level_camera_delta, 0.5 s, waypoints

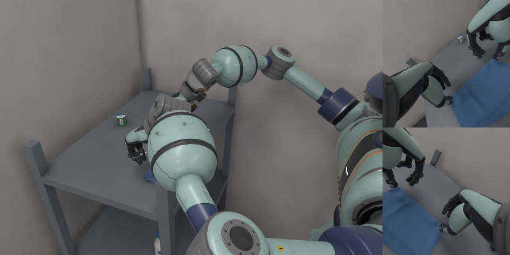R -64 478 755, 0 100 -2, -99 0 17, 24, tips 15 27 124, 24 67 126, 6 67 125, -10 40 66. L -116 478 611, 2 100 3, 85 -1 -53, 25, tips 15 -27 125, 24 -67 125, 6 -67 125, -10 -40 66. Camera 911, 0 52 85, 100 0 0

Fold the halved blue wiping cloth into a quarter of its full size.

R501494500500500500501t500500500i500500500m500500501r500500500 L499492500500500500501t500500500i500500500m500500500r500500500
